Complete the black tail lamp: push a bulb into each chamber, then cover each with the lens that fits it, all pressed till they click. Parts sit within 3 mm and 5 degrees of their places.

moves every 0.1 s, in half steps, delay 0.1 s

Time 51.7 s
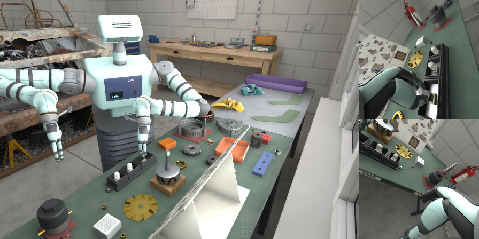C526 R384625434495599511542512410081t513490603i518589604m503590605e306564473 L462637450500600501481499598011t513471604i520448605m504447605e526605501

L504498502t501478491
hold
hold
hold
L500498506495502497500
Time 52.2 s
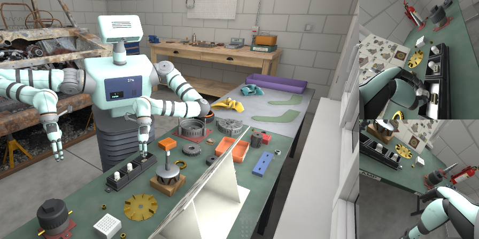C526 R384625434495599511543512410081t513490603i518589604m503590605e306564473 L463637450500600501481499598011t512471604i520448605m504447605e527605501

L498500507492504497500
L498504507493502498500
L500508503
L501510501
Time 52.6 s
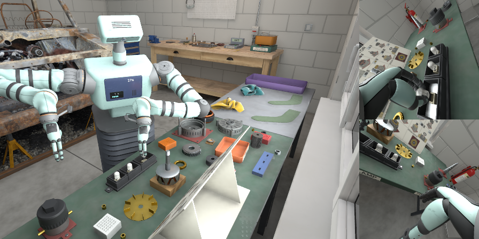C526 R384625434495599511542512410081t513490603i518589604m503590605e306564473 L463638450502600496483504598011t511471604i520448605m504447605e527607502

L500510503
L500510503
L501510501
hold
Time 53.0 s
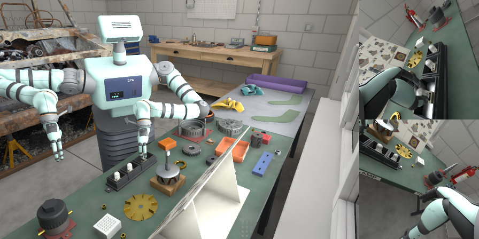C526 R384625434495599511542512410081t513490603i518589604m503590605e306564473 L462640450502600496483504598011t511471604i520448605m504447605e527608503

hold
hold
L500504503t504474489i498515495m500514494
L500510503t505468484i497518493m500517492
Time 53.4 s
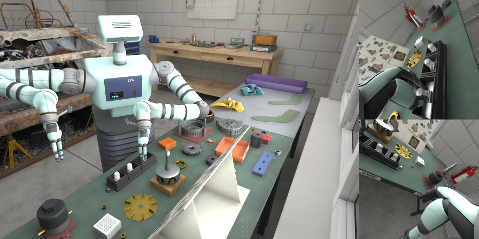C526 R384625434495599511543512410081t513490603i518589604m503590605e306564473 L463641450502600496483504598011t511471604i519448605m504447605e527609503

L503516503t505467483i497518492
L503522503
L503528503t506466481
L503532503
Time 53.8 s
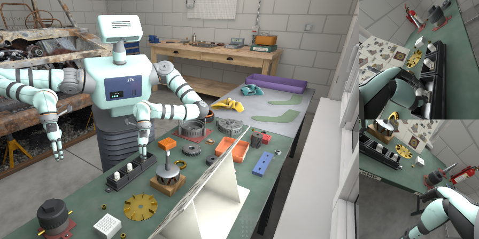C526 R383625435495599511543512410081t513490603i518589604m503590605e306563473 L462642450502600495483505598011t511471604i518449605m506447604e527609504

hold
L503530503
hold
hold
L504518504
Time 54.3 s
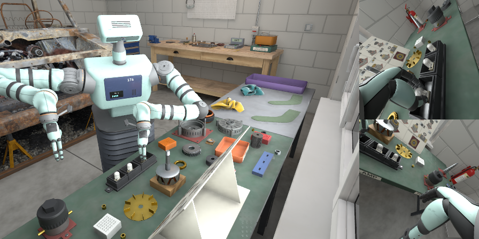C526 R383625435495599511543512410081t513490603i518589604m503590605e306563472 L462643450502600494483506598011t511471604i518449604m506447604e526610504

L504508504
L503498503
L504490504
L504490504
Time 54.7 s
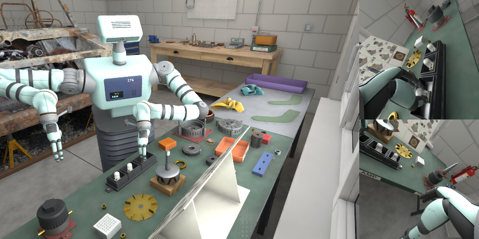C526 R383625434495599511542512410081t513490603i518589604m503590605e306564472 L462642450502600496483504598011t511471604i518449605m506447604e526610503

hold
hold
hold
Lt504473488i499514495m499513494
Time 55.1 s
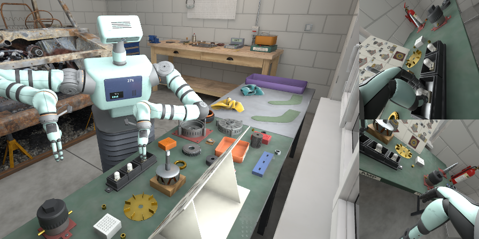C526 R384625434495599511542512410081t513490603i518589604m503590605e306564473 L462642450502600496483504598011t512471604i518448605m506447605e526609503

Lt501490497i500505498m499505498
Lt500501500i500499500m500499500
Lt500501500m500499500
Lt500502500i499499500m501498500
Lt500502500i499499500m500498500
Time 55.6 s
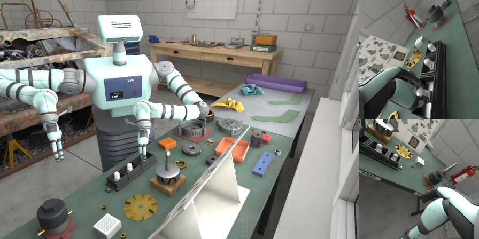C526 R384625434495599511543512410081t513490603i518589604m503590605e306564473 L462641450502600496483504598015t512473604i518446605m506445605e527609503

Lt500503499i499498499m500497499
hold
Lm500501500
Lt500501500
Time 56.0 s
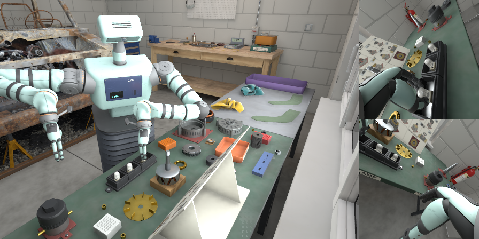C526 R384625434495599511543512410081t513490603i518589604m503590605e306564473 L463641450502600496483504598020t512476604i517443605m506442605e527609503

Lt500502501i501500501
Li502501501
Lt501501501
L500494503t501504500i501497500m500496500
L500474503t501509500i501491500m499490500
